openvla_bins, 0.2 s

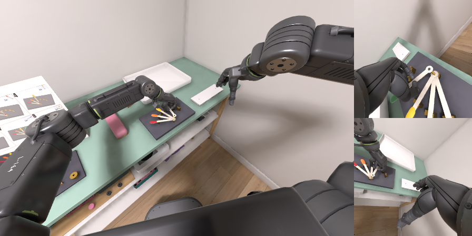R 166 -87 410, 0 64 77, -18 -76 63, 81, tips 13 -10 103, 18 89 104, 3 90 105, -11 90 102, -24 88 86. L -36 -44 625, -1 64 77, -86 39 -33, 1, tips 16 -29 90, 16 -47 92, 5 -38 53, -8 -36 47, -18 -35 43. Base. Camera 1335, 0 -64 -77

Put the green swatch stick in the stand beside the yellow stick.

128 128 128 128 128 128 255 128 128 128 128 128 128 128 128 128 128 128 128 128 128 128 128 132 133 128 128 128 0 128 128 128 128 128 128 128 128 128 128 128 128 128 128 128 128 128 128
